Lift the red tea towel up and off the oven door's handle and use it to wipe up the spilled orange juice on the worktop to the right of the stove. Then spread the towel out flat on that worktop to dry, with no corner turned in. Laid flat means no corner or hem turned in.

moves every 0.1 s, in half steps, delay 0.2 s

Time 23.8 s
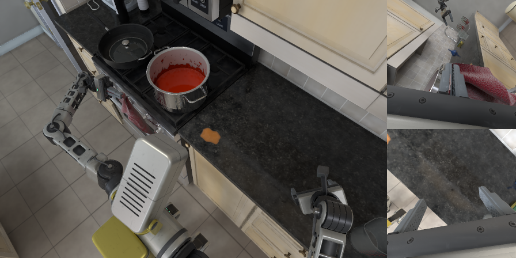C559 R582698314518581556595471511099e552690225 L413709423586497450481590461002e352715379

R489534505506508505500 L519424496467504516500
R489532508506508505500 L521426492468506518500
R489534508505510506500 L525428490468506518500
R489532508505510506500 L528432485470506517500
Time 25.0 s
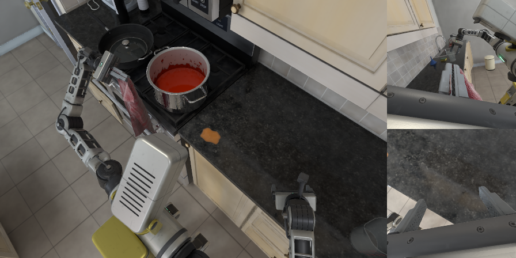C559 R572718320521578559598482488099e553700220 L437669404580499441447543427002e363717390

R477522516498508504500 L564472432488508514500
R476520518498508504500 L565474426489508515500e538496525
R476518518496508505500 L565474426489508515500e545490529
R474518519496508505500e500476520 L566474428491508514500e551486530
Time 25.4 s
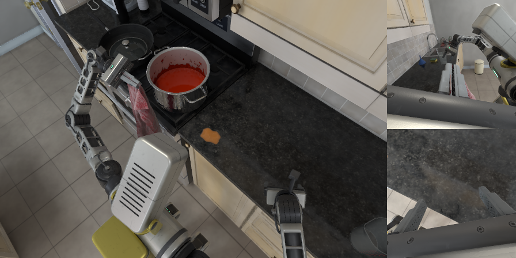C559 R568722324523579557597485483099e554698223 L449664391577502436439532427002e370717396

R474518519496508505500 L568476426491508514500
R474516519496508505500 L566476428489508515500
R474518519495508504500 L566476430489508515500
R475518520495508504500 L566476438491506514500
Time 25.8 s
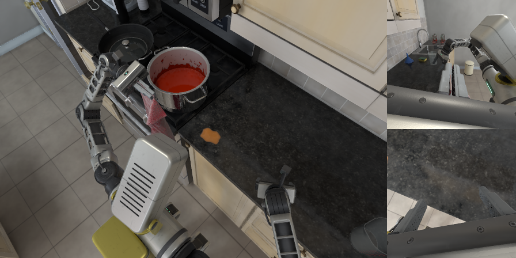C559 R562726328523582553597488477099e554693228 L464658374572506431432519430002e383714403

R474518519496508505500 L564476449492506513500
R474516519496508505500 L565478463493508510500
R474516519495508504500 L564482476494508509500
R474518519495508504500 L562486490494506509500
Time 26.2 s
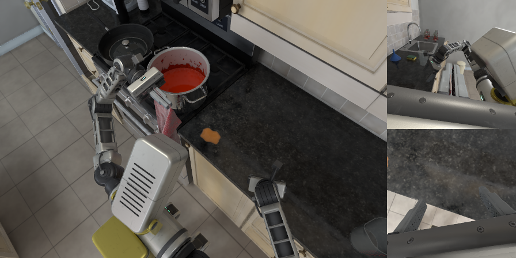C559 R556731333524585548595490470099e555688235 L480652362567509426426507434002e399706407

R474518519496506505500 L561488503496504508500
R474516519496508505500 L561492516496502505500
R474516519496508505500e496476535 L560500528496500505500
R472516520495508504500 L556508541498498504500
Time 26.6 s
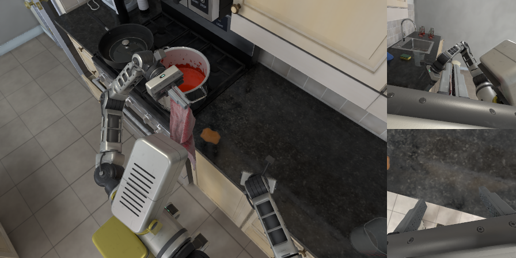C559 R550735337524587543593492465099e555684242 L494650363564510424424501436002e412701407

R474518519495508504500 L556514551500494503500
R474518519496508505500 L557524565500490500500
R474516519496508505500 L557530572500488500500
R472516520495508504500 L555536576500486500500
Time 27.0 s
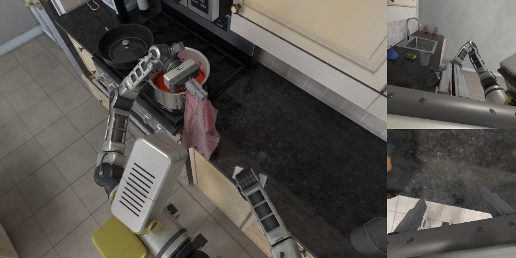C559 R545738341523589539591494460099e554680251 L505653374567511426426500433002e420701406

R474518519495508504500 L553538577500482500500
R474518519496508505500 L554544575500480500500
R476516518496506505500 L553548573500478500500
R477514516498506504500 L549548568500476500500
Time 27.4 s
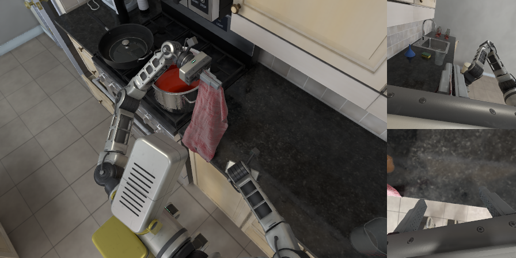C559 R538742345523591534589495454099e553678260 L519663392577511437436500423002e425703406

R479514515497506502500 L543546560500476500500
R481512514497506502500 L537544552499478498500
R482512513498506504500 L533538550499480498500
R485510511498504504500e490494520 L530534542500484500500
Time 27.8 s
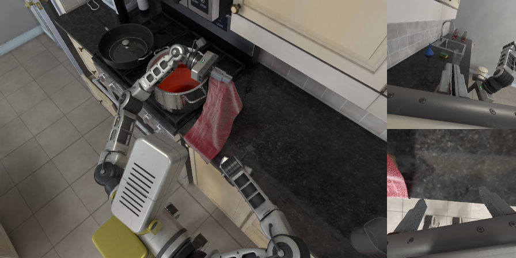C559 R534745349522592531586496450099e551677267 L528674405586510450450500413002e426708407

R489508508497504502500 L526528533500486500500
R490504507 L520522528498488501500
R492504506498502501500 L516518526500490500500
R495504504 L512512516500494500500
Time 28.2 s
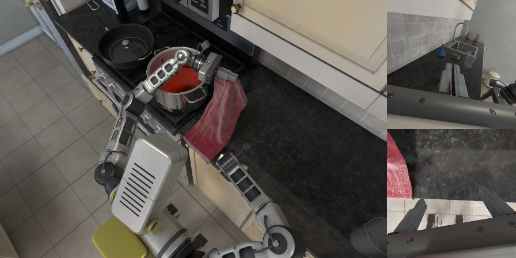C559 R531747350521593529585497448099e549676272 L533679412590510458458499409002e428710407

R496504501 L507508510500496500500
L504504505
R498500501 L501502502500498500500
L500500500
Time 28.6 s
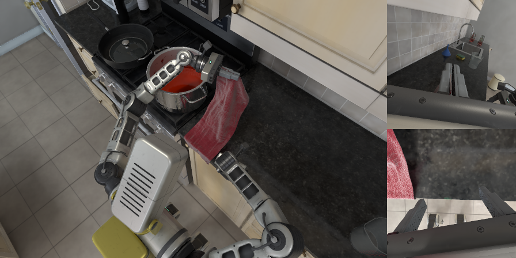C559 R530747351521594528585497447099e549676273 L535681415592510461461500408002e429711407

hold
hold
hold
hold
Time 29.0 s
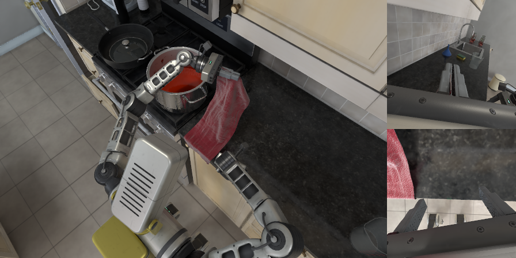C559 R530747351521594528585497447099e549676273 L535681415592510461461499408002e428711407

hold
hold
hold
hold
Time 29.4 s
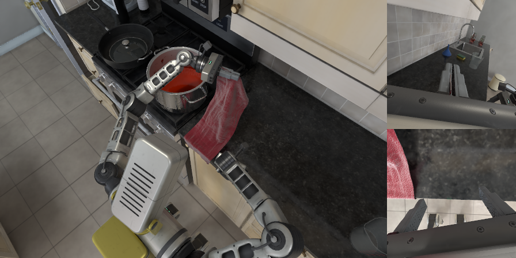C559 R530747351521594528585497447099e549676273 L535681415592510461461500408002e428711407

hold
hold
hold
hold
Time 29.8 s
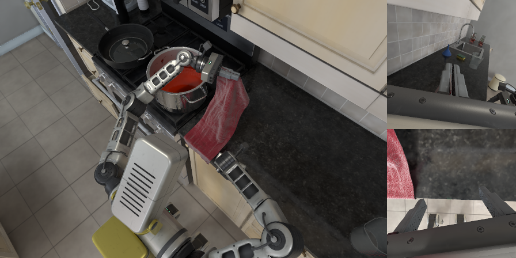C559 R530747351521594528585497447099e549676273 L535681415592510461461500408002e428711407

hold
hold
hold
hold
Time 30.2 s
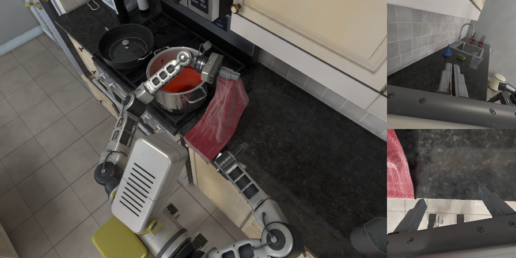C559 R530747351521594528585497447099e549676273 L535681415592510461461500408002e428711407

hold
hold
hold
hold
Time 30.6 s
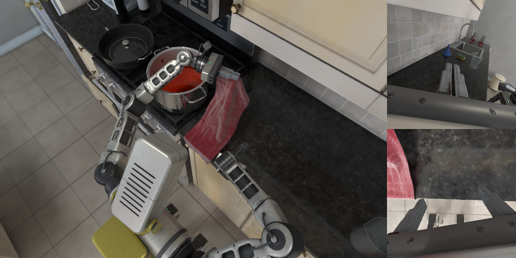C559 R530747351521594528585497447099e549676273 L535681415592510461461500408002e428711407

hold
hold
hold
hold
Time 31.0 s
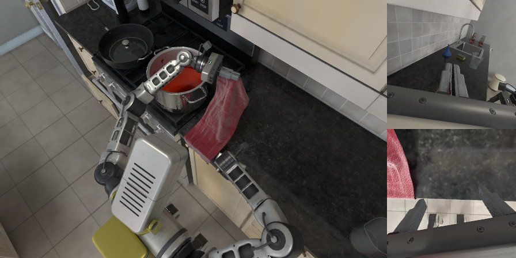C559 R530747351521594528585497447099e549676273 L535681415592510461461500408002e428711407

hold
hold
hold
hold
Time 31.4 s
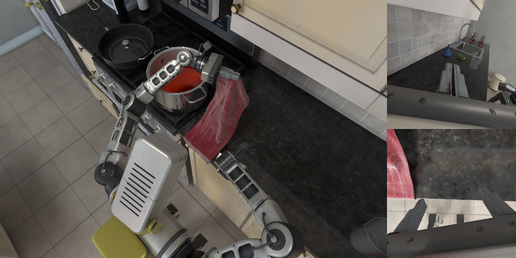C559 R530747351521594528585497447099e549676273 L535681415592510461461500408002e428711407

R493502507500502500500 L500498500
R483506517501504502500
R468510531500506503500 L498496501
R457514543500506503500 L500492500
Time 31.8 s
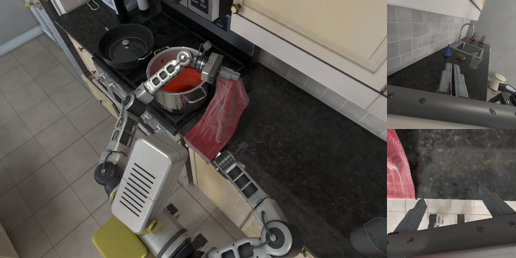C559 R529748353521594528584497446099e548675276 L535681415592510461461500408002e428711407

R444520555500508503500 L500490500
R436522561500510503500 L501490502
R434522565500510503500 L501490502
R435522564500508503500 L500490500
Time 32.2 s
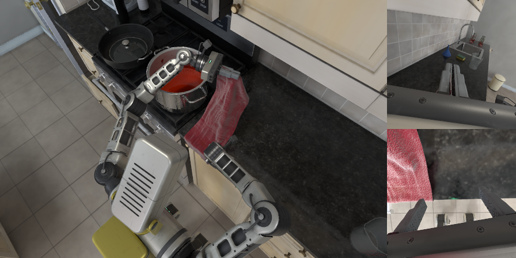C559 R515753366521594526580499440099e541676292 L535679415592510461461500408002e429709406

R437524563500508503500e444518573 L500490500
R440526560500510503500e442522567 L500492500
R450532553500508503500e450528558 L500494500
R462538542500506503500 L500496500
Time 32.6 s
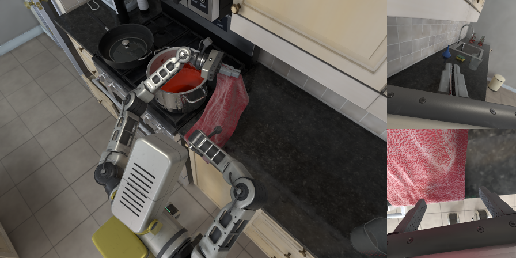C559 R503757378521595524576499435099e528681308 L535677415592510461461499408002e430708406

R475538530501506502500
R484534519
R493524510
R500514503
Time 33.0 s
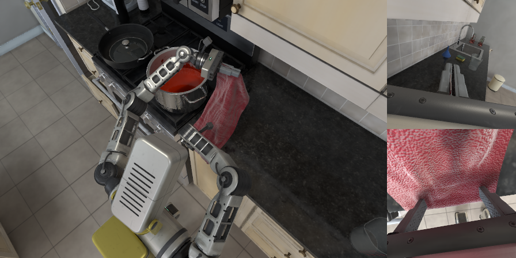C559 R496766386521595522573500432099e522687316 L535676415592510461461499408002e430708406

R500508500
hold
hold
R500504500500500500500
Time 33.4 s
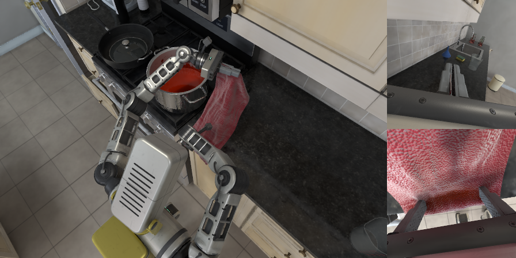C559 R496767386521595523573500432099e521688317 L534676415592510461461500408002e430708406

hold
hold
hold
hold
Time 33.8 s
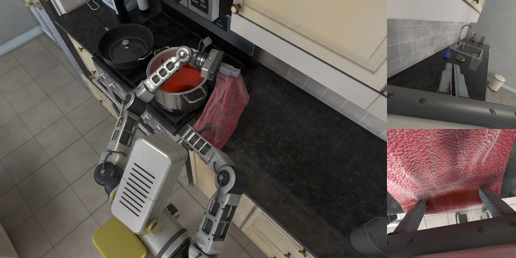C559 R496767386521595523573500432099e521688317 L534676415592510461461500408002e430708406

hold
hold
R500504503
R498506514
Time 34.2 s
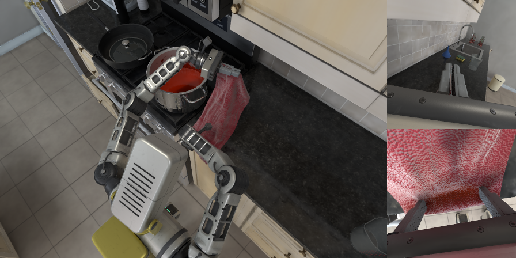C559 R496767386521595523573500432099e521688317 L534676415592510461461500408002e430708406

R499506530
R504504546
R510506555
R520506555
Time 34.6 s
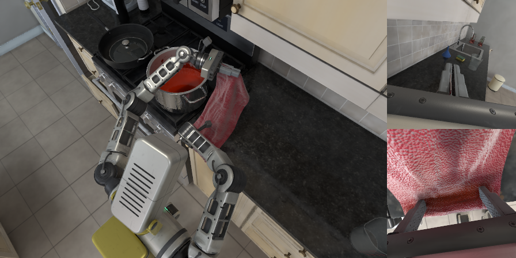C559 R496767392521595523573500432099e518692320 L534676414592510461461500408002e430708406

R530506552
R540506548
R546506540
R554508527
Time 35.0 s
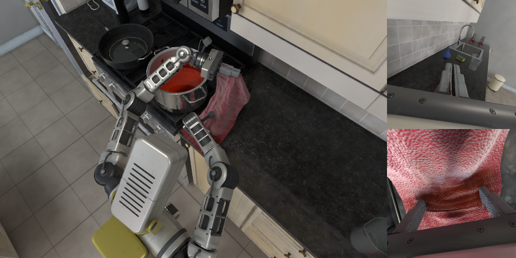C559 R503767404521595522573500432099e515699324 L534676414592510461461500408002e430708406

R558508512 L501500502
R559508490
R553508471
R540508456
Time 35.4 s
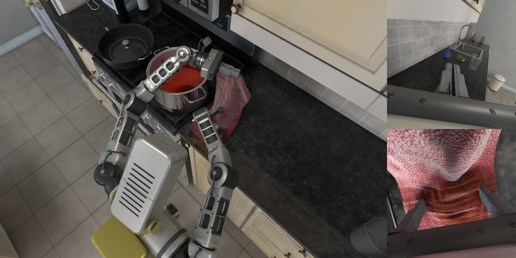C559 R513767405521595523573500432099e518702324 L534676415592510461461500408002e430708406

R523506446
R500508441
R479508446
R459508460
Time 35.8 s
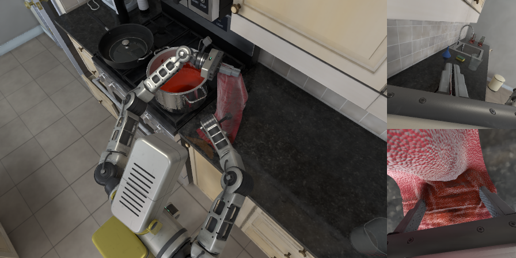C559 R518767395521595523573500432099e528695317 L535676415592510461461500408002e430708406

R446508477
R440508499
R444508521
R456508539
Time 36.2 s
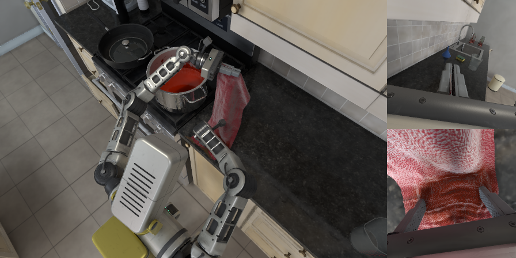C559 R508767391522595523573500432099e526692317 L535676414592510461461500408002e430708406

R472508550
R493508555
R514508554
R536506543
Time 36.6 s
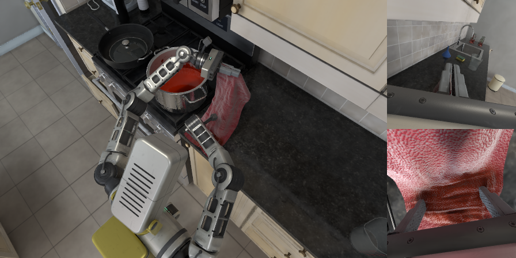C559 R503767402521595523573500432099e517698323 L534676414592510461461500408002e430708406

R550508525
R560508504
R560506484
R549506465
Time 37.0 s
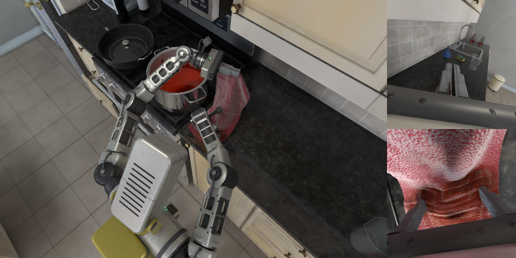C559 R511767406521595522573500432099e517703325 L534676415592510461461500408002e430708406

R534506451
R513508443
R492506444
R471508452
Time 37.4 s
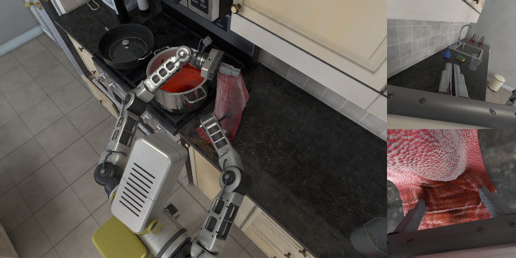C559 R518767396521595523573500432099e527697318 L534676415592510461461500408002e430708406

R455508466
R443508487
R440508506
R447508526
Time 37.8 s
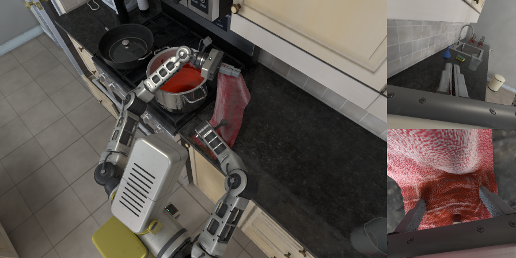C559 R510767391522595523573500432099e527692316 L535676414592510461461500408002e430708406

R462508542
R480508554
R498508556
R522508548
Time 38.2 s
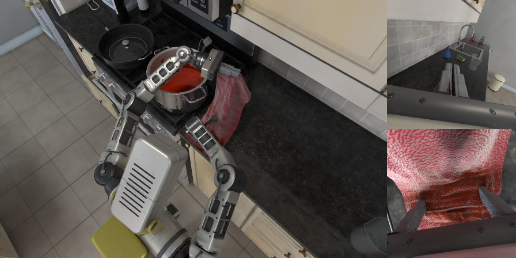C559 R503767399521595523573500432099e519697322 L534676414592510461461500408002e430708406

R541506537
R556506519
R557506503
R547506490
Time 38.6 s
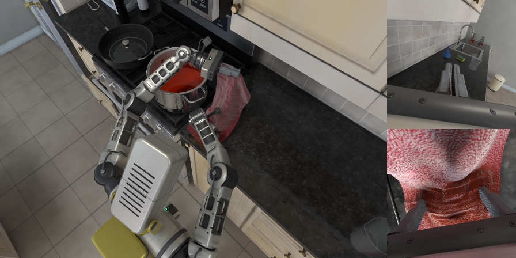C559 R509767406521595522573500432099e516703325 L534676415592510461461500408002e430708406

R531506485
R517506490
hold
hold
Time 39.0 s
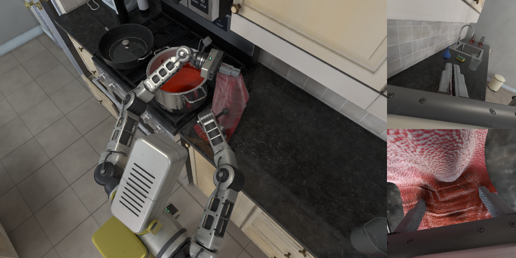C559 R516767404521595523573500432099e521702323 L534676415592510461461500408002e430708406

hold
hold
hold
hold
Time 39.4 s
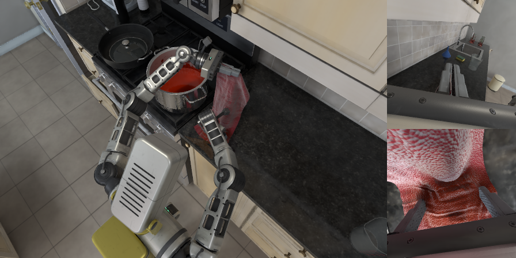C559 R516767404521595523573500432099e521702323 L534676415592510461461500408002e430708406

hold
hold
hold
R510506493500496500500 L501502502498498501500
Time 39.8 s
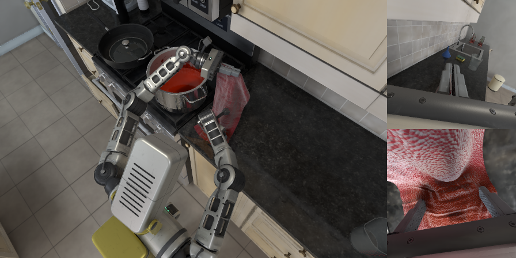C559 R516767404521595523573500432099e521702323 L534676415592510461461500408002e430708406

R518506484500492500500 L501504502497496500500
R533506474500484500500 L502504503496492498500
R543506464500476500500 L502506503493488500500
R553506454498470501500 L502508503492486499500
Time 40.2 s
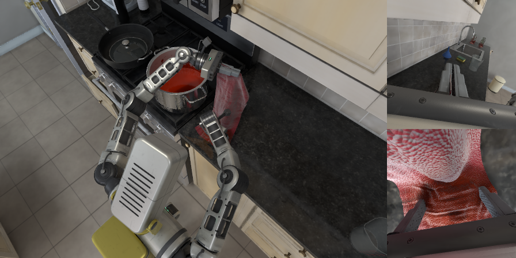C559 R519767401520595524578500437099e526700320 L534677415593509464464498407002e428709406

R559506448498466501500 L501510504492484499500
R562506446500464500500 L502510506490482500500
R561506444500464500500 L502508506489482498500
R561506444498464501500 L501510504489482498500
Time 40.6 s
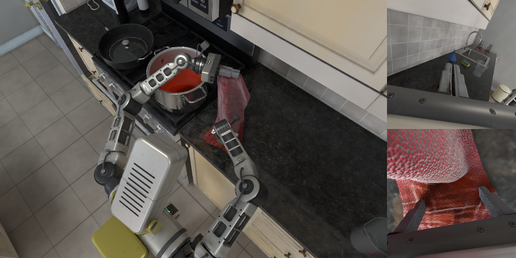C559 R531767391513595529591500457099e541698308 L535678416597506475476492403002e422710408

R561506444498464501500 L502512506490482500500
R561506444497464500500 L501510504490482500500
R561506444497464500500 L501508504490484500500
R560506442498462501500 L501508504492484499500
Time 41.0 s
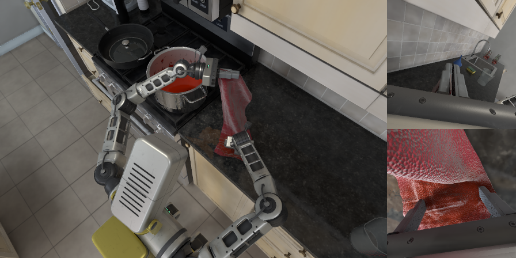C559 R543767380505595531599500483099e553699294 L535681417599503488489484402002e417709408

R559506442498462501500 L502510503492482499500e473446490
R558506443499466498500 L503510500490484500500e470416479
R557506446500468500500 L499508506490484500500e477412472
R553508450498468501500 L500516507488480501500
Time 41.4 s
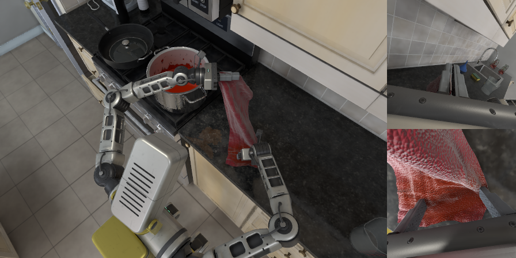C559 R556767368497595532599500510099e560703280 L535682417600502500500477403002e411698406

R552506453497472500500 L501520509488478504500
R547506459497478500500 L500524510485476506500
R539506469497482500500 L500530510483474507500
R536506474497486500500 L500532510481472508500
